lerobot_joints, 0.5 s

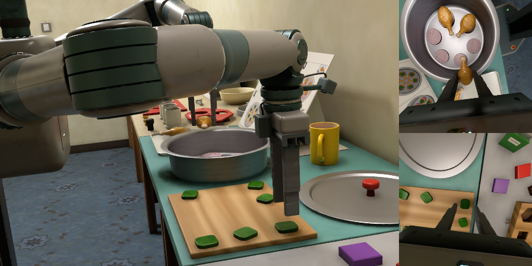R joints 113 68 -112 113 -82 86 46, 522 -421 65, 0 0 -100, -5 -100 0, 52. L joints 114 32 -104 120 -74 80 -16, 491 116 107, 0 1 -100, -99 17 0, 44. Torso joints 563. Base. Camera 244 -1159 391, 17 96 -24, 98 -20 -7
{"right_j1.pos": 113.4, "right_j2.pos": 67.8, "right_j3.pos": -112.0, "right_j4.pos": 112.7, "right_j5.pos": -82.4, "right_j6.pos": 86.4, "right_j7.pos": 46.0, "right_grip.pos": 40, "left_j1.pos": 113.5, "left_j2.pos": 32.4, "left_j3.pos": -104.4, "left_j4.pos": 120.2, "left_j5.pos": -73.6, "left_j6.pos": 79.5, "left_j7.pos": -15.9, "left_grip.pos": 35, "t1.pos": 563.2, "forward.pos": 0.0, "left.pos": 0.0, "turn_left.pos": 0.0}

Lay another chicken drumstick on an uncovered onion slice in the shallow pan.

{"right_j1.pos": 113.4, "right_j2.pos": 67.8, "right_j3.pos": -112.0, "right_j4.pos": 112.7, "right_j5.pos": -82.4, "right_j6.pos": 86.4, "right_j7.pos": 46.0, "right_grip.pos": 40, "left_j1.pos": 108.0, "left_j2.pos": 26.2, "left_j3.pos": -108.9, "left_j4.pos": 118.5, "left_j5.pos": -81.0, "left_j6.pos": 73.2, "left_j7.pos": -1.1, "left_grip.pos": 32, "t1.pos": 562.9, "forward.pos": 0.0, "left.pos": 0.0, "turn_left.pos": 0.0}
